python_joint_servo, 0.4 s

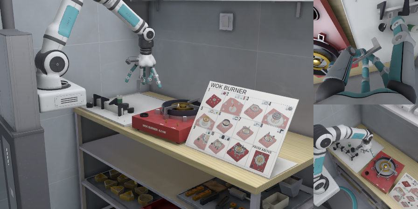R joints -3 19 110 9 49 -35, 557 55 198, 2 12 -99, 84 54 8, 4, tips 0 -11 146, 90 -29 145, 6 8 146, -6 8 146, -97 -32 142. Torso joints 688. Base. Camera -443 -1584 626, 53 80 -28, 84 -55 -1
arm.servo_j([-0.052, 0.336, 1.923, 0.152, 0.858, -0.617])
arm.gripper.move(0.004)
arm.move_thumb(0.000, -0.011, 0.146)
arm.move_index(0.090, -0.029, 0.145)
arm.move_middle(0.006, 0.008, 0.146)
arm.move_ring(-0.006, 0.008, 0.146)
arm.move_little(-0.097, -0.032, 0.142)
torso.move(0.688)
base.move(0.000, 0.000, 0.000)

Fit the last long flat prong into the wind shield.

arm.servo_j([0.127, 0.463, 1.753, 0.069, 0.900, -0.456])
arm.gripper.move(0.000)
arm.move_thumb(0.000, 0.006, 0.134)
arm.move_middle(-0.003, -0.004, 0.136)
arm.move_ring(0.004, -0.005, 0.135)
